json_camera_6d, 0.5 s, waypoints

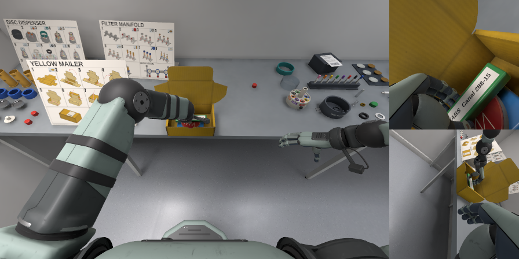R 361 81 578, 0 57 82, -87 -41 28, 81, tips 13 -20 98, 18 99 98, 3 99 99, -10 100 97. L -23 -59 794, -1 48 88, -1 88 -48, 31, tips 12 -14 104, 17 -58 105, 3 -58 105, -10 -59 102. Base. Head 0 55. Camera 1464, 0 -57 -82
{"right": {"position": [0.361, 0.081, 0.578], "rotation": [-0.494, 0.711, -0.500, -0.869, -0.407, 0.280], "gripper": 0.081, "thumb": [0.013, -0.020, 0.098], "index": [0.018, 0.099, 0.098], "middle": [0.003, 0.099, 0.099], "ring": [-0.010, 0.100, 0.097]}, "left": {"position": [-0.023, -0.059, 0.794], "rotation": [1.000, 0.016, -0.002, -0.015, 0.877, -0.481], "gripper": 0.031, "thumb": [0.012, -0.014, 0.104], "index": [0.017, -0.058, 0.105], "middle": [0.003, -0.058, 0.105], "ring": [-0.010, -0.059, 0.102]}, "base": [0.000, 0.000, 0.000], "head": [0.000, 0.960]}

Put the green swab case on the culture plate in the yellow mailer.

{"right": {"position": [0.361, 0.081, 0.579], "rotation": [-0.495, 0.713, -0.497, -0.869, -0.408, 0.280], "gripper": 0.081, "thumb": [0.013, -0.020, 0.098], "index": [0.018, 0.100, 0.098], "middle": [0.003, 0.099, 0.099], "ring": [-0.011, 0.098, 0.098]}, "left": {"position": [-0.023, -0.057, 0.796], "rotation": [1.000, 0.016, -0.001, -0.014, 0.876, -0.482], "gripper": 0.035, "thumb": [0.012, -0.012, 0.104], "index": [0.017, -0.060, 0.106], "middle": [0.003, -0.061, 0.105], "ring": [-0.011, -0.061, 0.102]}, "base": [0.001, 0.000, 0.000], "head": [0.000, 0.958]}
